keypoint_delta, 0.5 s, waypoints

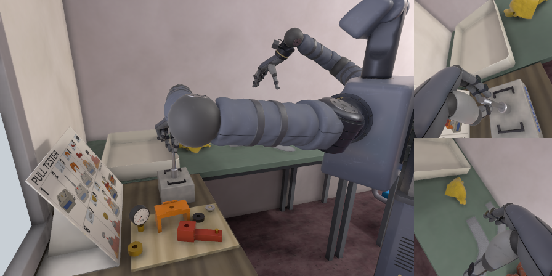R 260 139 1134, 0 100 0, -70 0 71, 96, tips 15 -12 123, 21 106 124, 4 106 125, -13 107 122, -28 104 102. L -122 316 830, 0 100 -1, 54 -1 -84, 8, tips 16 -36 124, 24 -59 126, 5 -58 125, -10 -43 56, -22 -42 51. Base. Camera 505, 0 32 95, 100 1 0

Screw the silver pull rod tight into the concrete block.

R501501500500499501500499501 L501499501507501518491501483t500500500i500500500m500500500r500501502l500501502 B500500500
